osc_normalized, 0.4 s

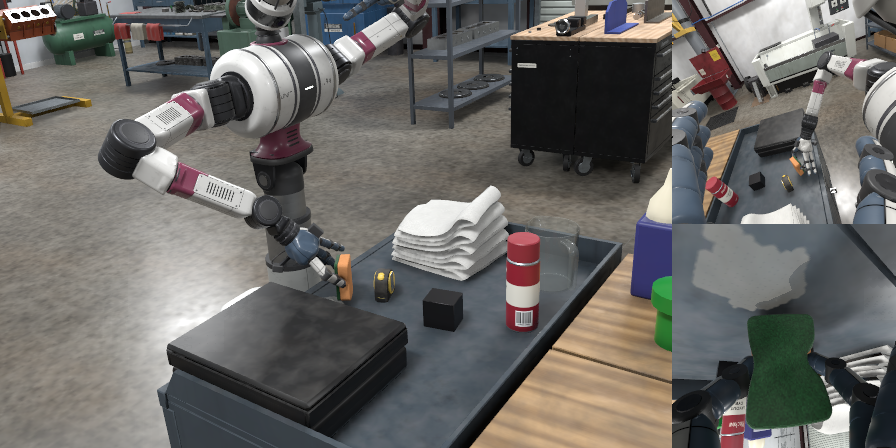R 444 -282 67, 52 43 -74, -63 77 0, 39, tips 0 -30 146, 23 98 133, 0 27 148, -23 101 131. L 305 103 628, 10 -97 -20, -91 0 -42, 126, tips 0 76 145, 23 -74 147, 0 -74 147, -23 -74 147. Camera 1382 -1406 813, -59 71 -39, 79 61 -8

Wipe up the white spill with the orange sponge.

[0.000, 0.000, -0.090, 0.034, 0.029, -0.001, -0.28, 0.000, -0.167, 0.001, 0.000, 0.018, -0.013, 0.000, 0.202, 0.001, 0.000, 0.012, -0.013, 0.000, 0.000, 0.000, 0.000, 0.000, 0.000, -1.00, 0.000, 0.000, 0.000, 0.000, 0.000, 0.000, 0.000, 0.000, 0.000, 0.000, 0.000, 0.000]
